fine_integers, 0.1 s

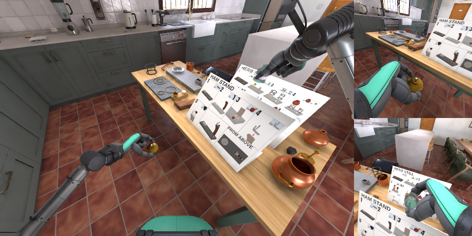R 572 -328 1090, 40 27 -88, 57 -83 0, 34, tips 15 20 124, 23 69 126, 6 70 125, -10 43 56, -22 42 51. L 420 113 820, 6 -70 -71, -100 2 -9, 30, tips 15 -15 124, 14 -76 125, 6 -45 63, -10 -43 56, -22 -42 51. Base. Head 0 38. Camera 140 -2 1292, 70 0 -71, 0 -100 0
57233,-32831,109049,-27788,-8614,-7161,3426,1507,2027,12444,2345,6930,12574,624,6975,12550,-1042,4340,5559,-2200,4163,5074,41991,11272,81959,17409,-18391,8124,2986,1462,-1523,12426,1446,-7555,12507,628,-4462,6257,-1028,-4318,5587,-2209,-4200,5084,0,0,0,-11,6634

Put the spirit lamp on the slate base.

57404,-32695,109001,-27802,-8619,-7134,1957,1632,3896,12062,2296,6003,12347,610,6164,12314,-1065,4372,5535,-2128,4078,5132,42128,11393,81888,17409,-18366,8124,1472,1686,-3630,12018,1706,-5520,12030,630,-4417,6281,-1062,-4271,5545,-2157,-4151,5112,922,1191,-144,-17,6630
